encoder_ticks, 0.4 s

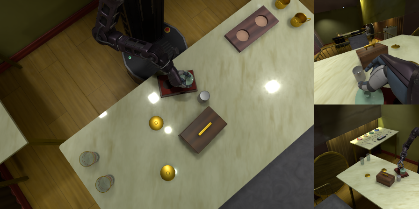R joints -12 28 -14 124 4 -44 88, 442 -131 121, 47 65 -60, 81 -58 1, 19, tips 13 17 105, 13 62 106, 6 36 62, -8 33 55, -18 33 50. Torso joints 667. Base. Camera 581 -416 1043, -15 11 -98, 62 78 -1
1912,2370,1889,3462,2090,1545,3054,19,13,17,105,13,62,106,6,36,62,-8,33,55,-18,33,50,667,0,0,2048

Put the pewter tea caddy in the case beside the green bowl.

2095,2443,1802,3278,2255,1629,2996,19,12,17,105,13,62,105,6,36,62,-8,34,55,-17,33,49,667,0,0,2048
